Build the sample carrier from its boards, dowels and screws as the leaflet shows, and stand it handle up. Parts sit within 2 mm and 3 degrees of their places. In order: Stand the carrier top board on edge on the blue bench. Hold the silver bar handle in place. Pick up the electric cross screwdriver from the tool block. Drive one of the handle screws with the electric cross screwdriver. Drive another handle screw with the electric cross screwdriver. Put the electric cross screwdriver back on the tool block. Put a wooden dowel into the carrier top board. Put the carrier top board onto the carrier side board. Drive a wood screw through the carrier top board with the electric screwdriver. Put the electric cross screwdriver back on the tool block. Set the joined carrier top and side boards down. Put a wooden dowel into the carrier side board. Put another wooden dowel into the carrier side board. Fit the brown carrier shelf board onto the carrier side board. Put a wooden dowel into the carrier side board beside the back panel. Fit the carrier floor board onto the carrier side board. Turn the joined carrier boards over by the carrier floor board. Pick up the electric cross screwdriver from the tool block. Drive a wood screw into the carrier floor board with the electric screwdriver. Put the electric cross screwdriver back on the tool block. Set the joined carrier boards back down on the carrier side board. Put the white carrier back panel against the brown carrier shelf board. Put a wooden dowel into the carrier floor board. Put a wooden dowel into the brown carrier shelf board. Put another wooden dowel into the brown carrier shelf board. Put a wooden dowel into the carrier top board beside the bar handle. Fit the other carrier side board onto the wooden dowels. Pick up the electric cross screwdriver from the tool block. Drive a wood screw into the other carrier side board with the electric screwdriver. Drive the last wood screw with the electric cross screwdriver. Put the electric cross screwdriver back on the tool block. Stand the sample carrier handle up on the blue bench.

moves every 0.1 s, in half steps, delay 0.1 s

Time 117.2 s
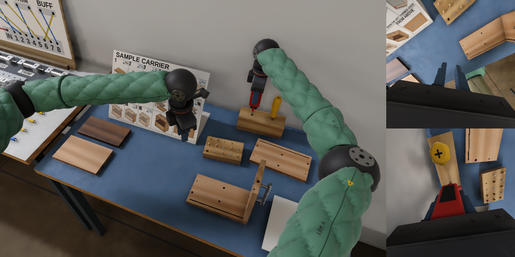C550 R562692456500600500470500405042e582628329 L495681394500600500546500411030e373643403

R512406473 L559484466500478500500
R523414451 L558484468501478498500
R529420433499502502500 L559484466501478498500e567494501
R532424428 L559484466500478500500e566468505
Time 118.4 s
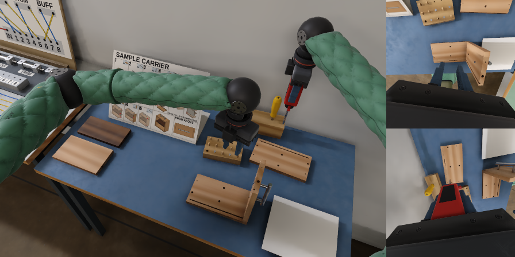C550 R582658413500600500466500406042e616616288 L533672374499600500582501443030e413636401

R540534408498504499500e534520424 L554484470501478498500
R536544413 L554484470500478500500
R533554420500502500500 L553490471500480500500
R533564423499502502500 L549500473501480498500
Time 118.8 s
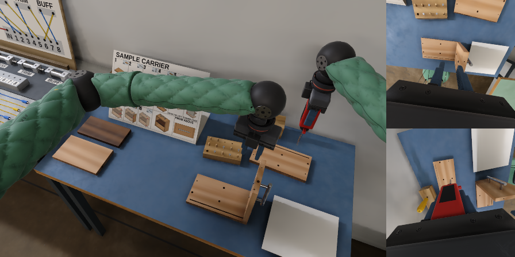C550 R591667395501600500464500407042e624620270 L545670368499600500590501456030e426636398

R532566428 L531518482500486497500
R527562434500502500500 L512532492
R513538459 L500524497
R503510484 L497508497500500500500
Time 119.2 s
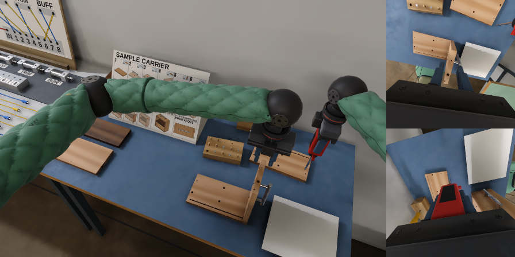C550 R598681381500600500463500407042e627625256 L551675365500600500593500464030e430640396

hold
hold
hold
hold
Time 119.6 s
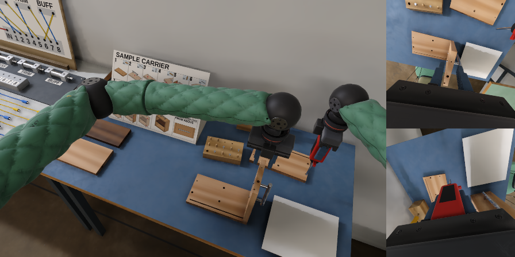C550 R598682380500600500463500407042e627625256 L551675365500600500593500464030e430640396

L497494497
R496494499 L495494496
hold
hold
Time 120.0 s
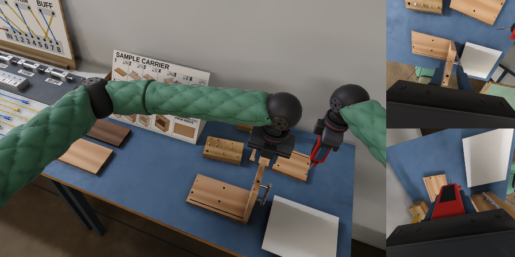C550 R598682380500600500463500407042e627625256 L551675365500600500593500464030e430640396

hold
hold
L500514500
L502536501e506518492
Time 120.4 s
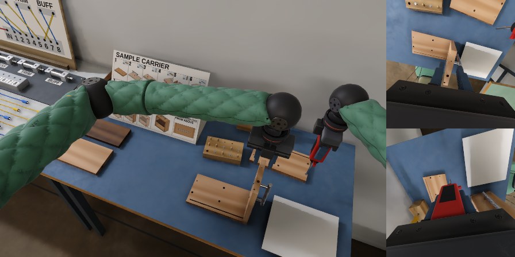C550 R598682380500600500463500407042e627625256 L551675365500600500593500464030e430640396

L500560500e502528491
L499576502
L497586500
L496584499
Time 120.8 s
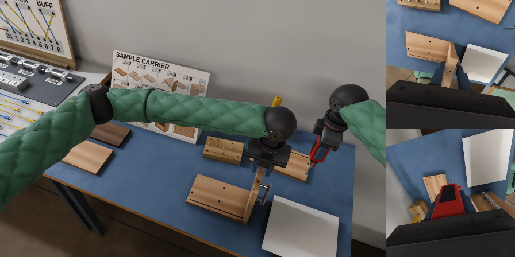C550 R598682380500600500463500407042e627625256 L552691365500600500593500464030e429647394

L497562497
L497540497
L498516499
L498504499
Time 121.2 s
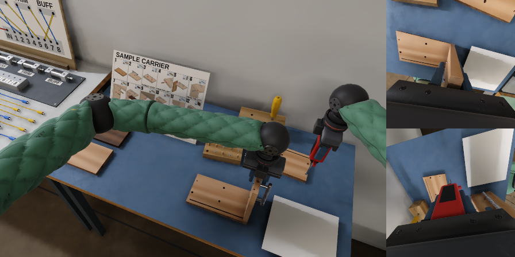C550 R598682380500600500463500407042e627625256 L552702365500600500593500464030e428652393

hold
L497496497501500498470
hold
hold
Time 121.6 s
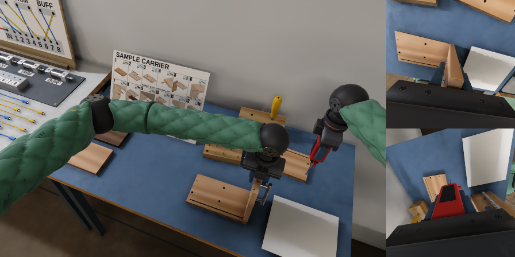C550 R598682380500600500463500407042e627625256 L552702365500600500593500464016e428653393

hold
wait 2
L498488499
L498478499
L497462500e512480502
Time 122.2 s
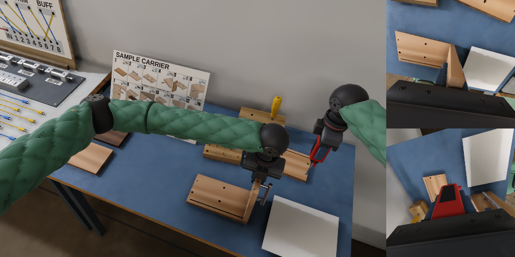C550 R598682380500600500463500407042e627625256 L552701365501600500593499464016e428652393

L496446499
L494428498
L495422496
L496414499
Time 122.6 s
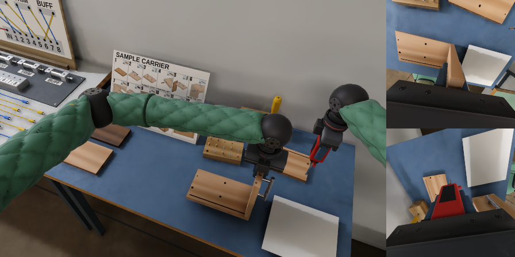C550 R598682380500600500463500407042e627625256 L551689365501600501593499464016e428646394

L496412499498500499500
L492410501495498496500e504464508
L487412503495498493500
L482414503495498491500
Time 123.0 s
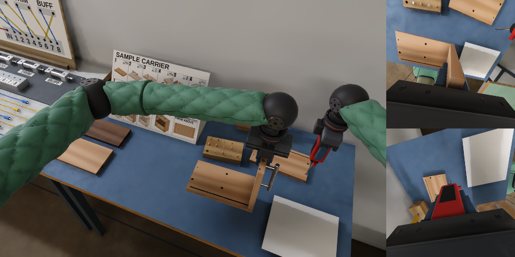C550 R598682380500600500463500407042e627625256 L551674365503600498594496465016e428641396

R490490502 L479418503493496489500
R459474515 L476432504492496488500
R425456531e483496564 L474444507492494485500
R403448541500498500500e477494580 L470458508488494483500
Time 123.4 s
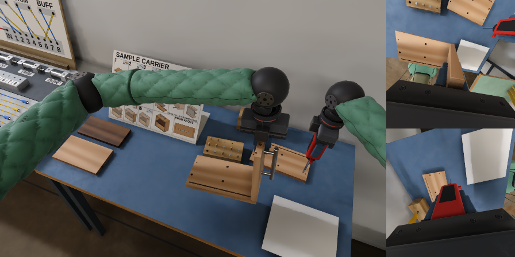C550 R591678383500600500463500407042e626624262 L546658366515599493594484468016e420638399

R396450543e476494579 L467472509487494481500
R393458544e471498585 L467486509487494478500
R393468544e467500587 L464496509488492477500
R396480543502500501500e464508584 L462504508488492477500
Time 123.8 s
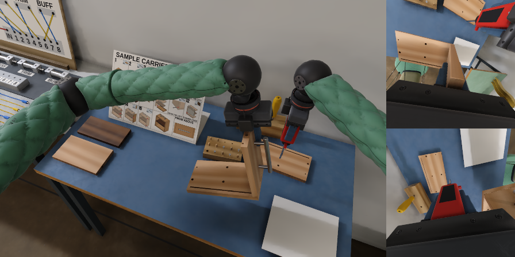C550 R572671392500600500463500407042e622622273 L541655369529595486591468474016e410643400

R393488544502498501500e459510586 L461504509486492476500
R396496543e454510589 L460506511486492476500
R392504545e449514593 L457506511486492473500
R393516544e445522587 L456504513486492470500e419564479
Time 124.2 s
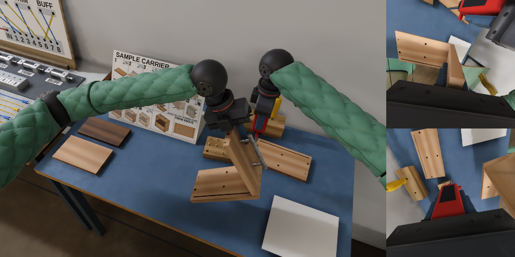C550 R548670402499600501464500407042e613623294 L532658371550584480583447485016e389659398

R396526543500500503500e444526583 L456504513486492470500e415564474
R400534542e442526579 L456504513487492471500
R410544537502498501500 L456506513487492471500
R431556526 L457504514487492468500
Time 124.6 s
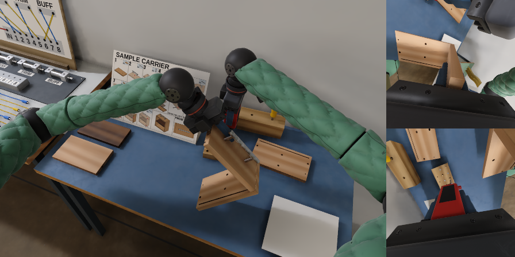C550 R527678411498600500464500407042e602628308 L524660374569569477570429495016e371672392

R457560517 L456504515488490467500
R481540505 L456504513489490470500
R494512501 L456504513489492470500
R500496497 L459502512492492470500
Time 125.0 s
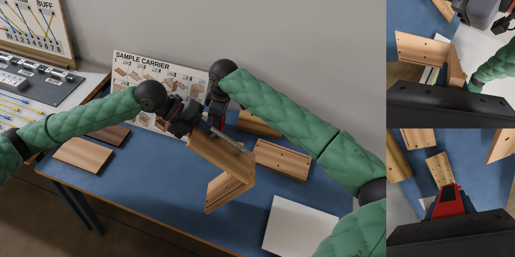C550 R522687414498600501465500406042e598633312 L515661378584550477552415505016e354684382

L460504514492492470500
L461502512492492470500
L463502513493492471500
L465502510493494474500
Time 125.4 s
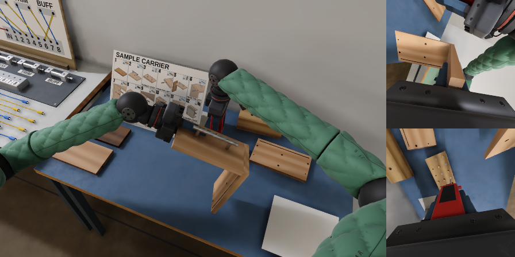C550 R521687414498600501465500406042e598633312 L507663381594530481532406512016e341694370

L465500510493494474500
L470500508495494475500e470532452
L472500508495494478500
L476498506495496481500
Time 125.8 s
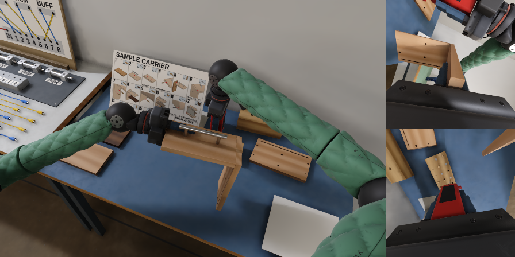C550 R521687414498600501465500406042e598633312 L500664384598513484516403516016e332699361

L479500503495496481500
L483496504496496483500
L487496503497496487500
L492494501498498490500
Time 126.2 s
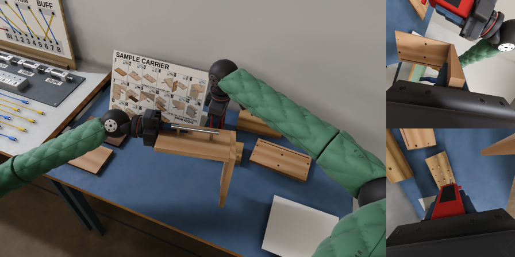C550 R521687414498600501465500406042e598633312 L496664385599504487506402518016e329704354

L495496496498498493500
L500492497498500493500
L500492497498500493500
L501492496496500492500
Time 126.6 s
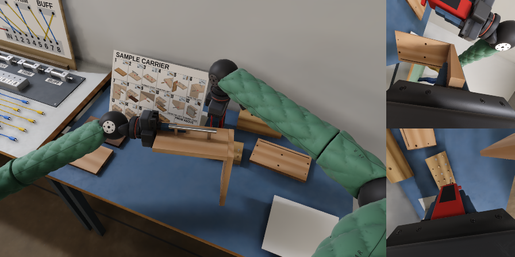C550 R521687414498600501465500406042e598633312 L495665386599501487504402518016e329706352

L501494496
hold
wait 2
R503496497 L503492497
L504492495
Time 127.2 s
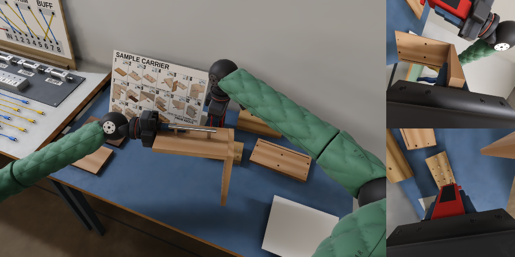C550 R521687414498600501465500406042e598633312 L495665386599500487503402519016e329706351

hold
R501494496
hold
hold
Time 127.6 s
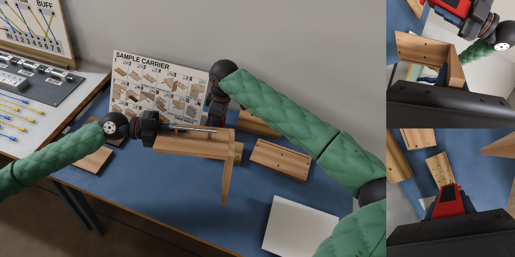C550 R522688414498600501465500406042e599633312 L496665385599500487503402519016e329706351

R498510496
R498524496500498500500
R498526496
R498512499
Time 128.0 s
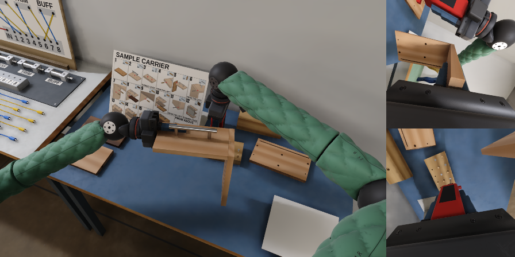C550 R522691414498600501465500406042e598635311 L496665385599500487503402519016e329706351

R500504497
R500502497
R501500496
hold
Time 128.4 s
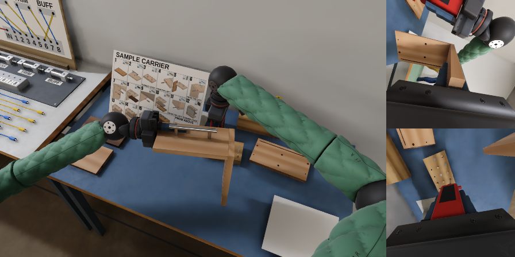C550 R521694414498600501466500406042e598636311 L496665385599500487503402519016e329706352

hold
R500496497
hold
hold
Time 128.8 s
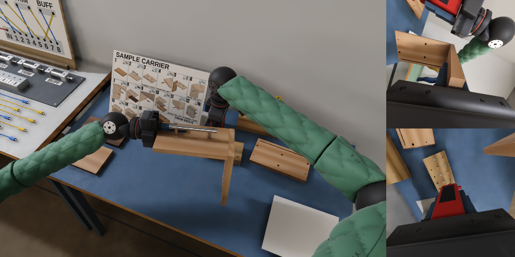C550 R521694414498600501466500406042e598636311 L496665385599500487503402519016e329706352

R500492497
R500488497
R501482498
R501476498
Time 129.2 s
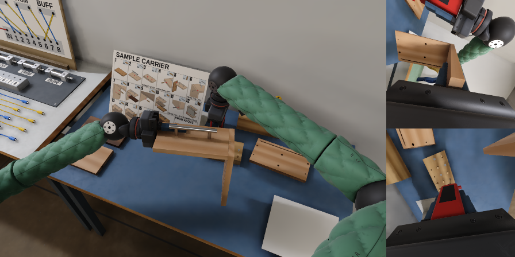C550 R521693414498600501466500406042e598636311 L496665385599500487503402519016e329706351

R501470496
R501462496
R501454498e494478513
R501450498
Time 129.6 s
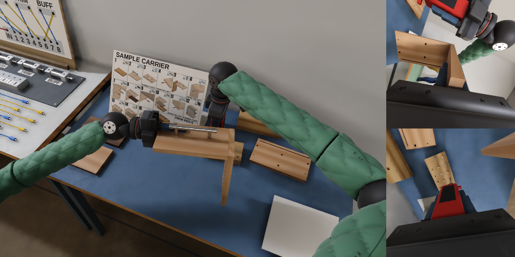C550 R522687414498600501466500406042e599632312 L496665385599500487503402519016e329706352

R500464497
hold
hold
hold
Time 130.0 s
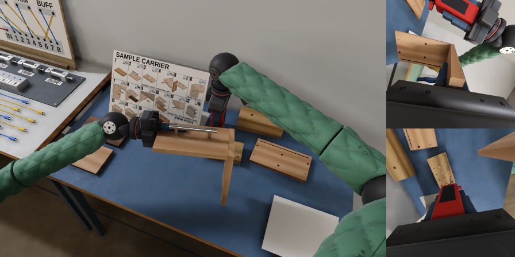C550 R521682414498600501466500406042e599630312 L496665385599500487503402519016e329706352

hold
R486472535497522513500
R470448577492546525500
R462436599491558529500
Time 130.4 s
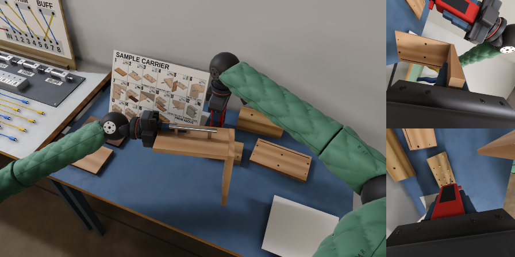C550 R520679419492600499456496410042e595630317 L496665385599500487503402519016e329706352

R463438597493558530500
R472438586493556530500e445506550
R481438576489558532500e451500543
R499442557486558533500
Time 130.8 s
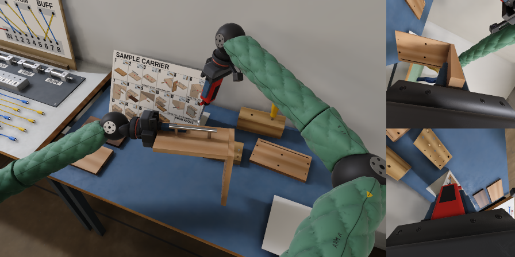C550 R513667439471596499427477436042e585630326 L495665386599500487503402519016e329706352

R516448540483556533500
R536454519480554533500
R547460503475554534500
R561466486472552534500e522520477
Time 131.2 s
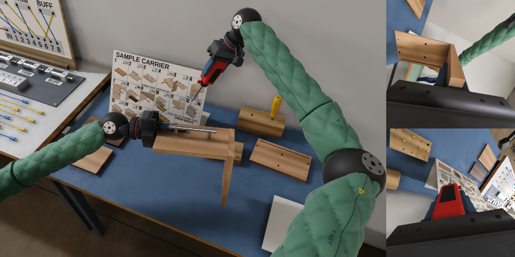C550 R516658446452588503416455468042e584632326 L496665385599500487503402519016e329706352

R567468475471548535500e528522469
R578472463468546536500e535528459
R580478454463544535500e536530454
R585480445459542536500e539530447
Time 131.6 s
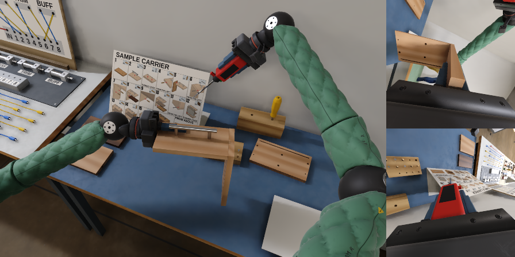C550 R531652441431572506429431515042e596638314 L495665385599500487503402519016e329706351

R587484440459538536500e539532441
R589488431459534536500e540532437
R587494427458532535500e538532433
R585498423455530535500e536530431
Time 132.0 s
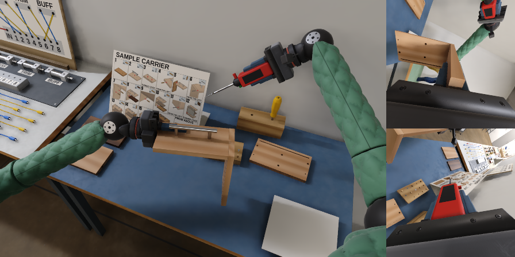C550 R549650429417555508457427552042e607644297 L496665385599500487503402519016e329706351

R581502419455526535500e533528429
R575510414455522532500e530530423
R566518412456518531500e526530425
R558524408455514532500e523528425
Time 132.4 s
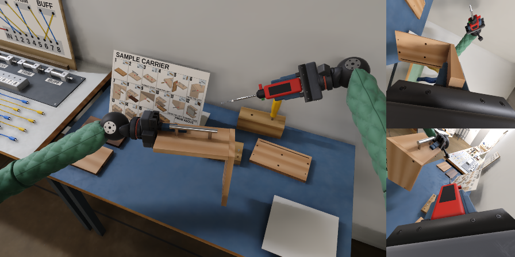C550 R566652412407536509486442580042e615649277 L496665385599500487503402519016e329706351

R554526407456512531500e520526426
R549530403456510531500e513540422
R546534401456510531500e500564422
R545536399456508531500e496566421
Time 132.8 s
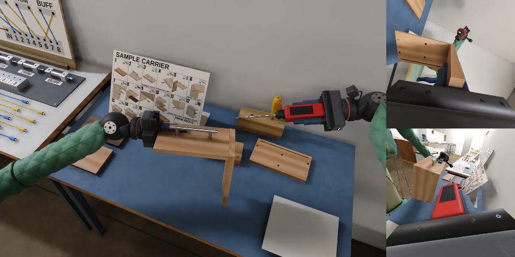C550 R577657395402520510502465594042e619653263 L496665385599500487503402519016e329706351

R537534406459508531500e499546423
R500526432470506524500e494542445
R464518459479504516500e482554469
R460506485489500507500e480546499
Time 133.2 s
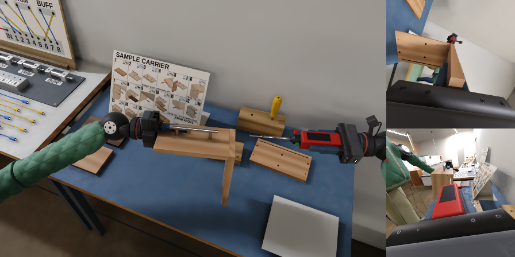C550 R582665376401502513513497599042e619665242 L496664385599501487503402519016e329706351

hold
R496494499
hold
R495494496
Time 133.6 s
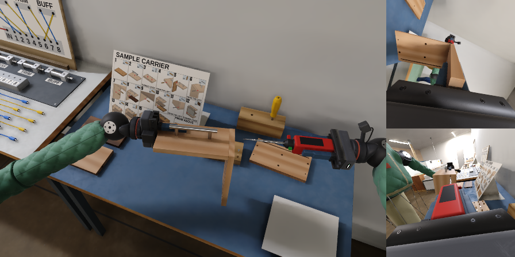C550 R579666375401500513513500599042e618668241 L496665385599500487503402519016e329706351

R483492502e486522520
R469492506e478538526
R466494506500498500500e475540526
R473494504e480532525
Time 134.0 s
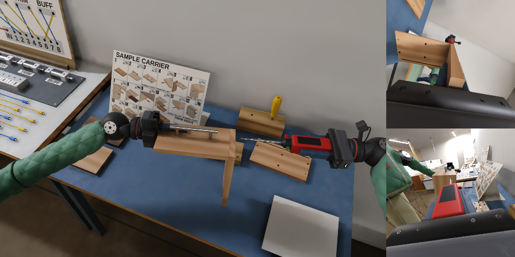C550 R576666375401500513513500599042e616671242 L496665385599500487503402519016e329706351

R477494502e482528522
R479494501e483528517
R477494499
R477494499
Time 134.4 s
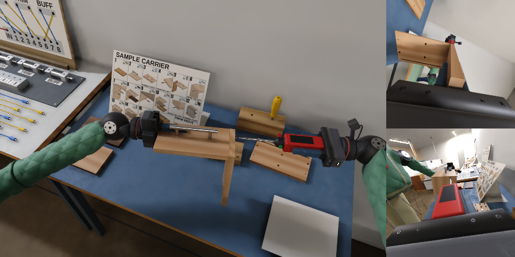C550 R571665376401500512512500599042e613677244 L496665385599500487503402519016e329706352

R483496499
hold
hold
hold
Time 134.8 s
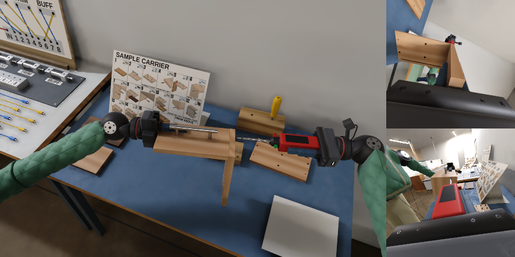C550 R569666377401500512512500599042e613677244 L496665385599500487503402519016e329706352

hold
R496494499
R494494501
hold
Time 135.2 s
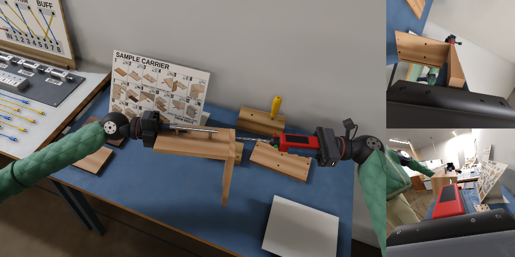C550 R569665377401500512512500599042e613677244 L496665385599500487503402519016e329706352

hold
hold
R494494498
R488494498
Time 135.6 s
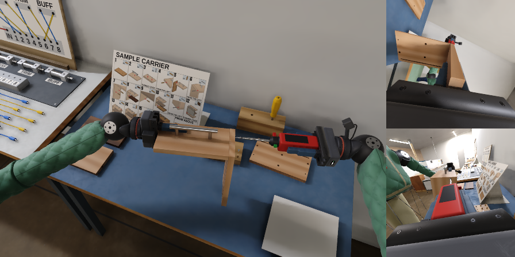C550 R568665377401500512512500599042e613677244 L496665385599500487503402519016e329706352

R483496499
R479496501
R476496501
R475496502
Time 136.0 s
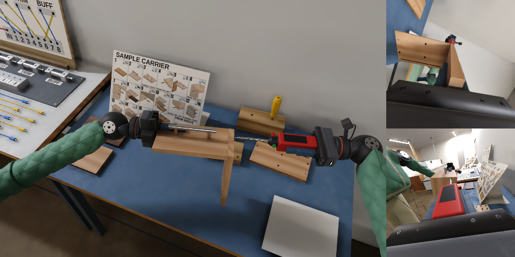C550 R567665377401500512512500599042e613678244 L495665385599501487503402519016e328706351

R473496501
R473496501
R472496500
R470496501
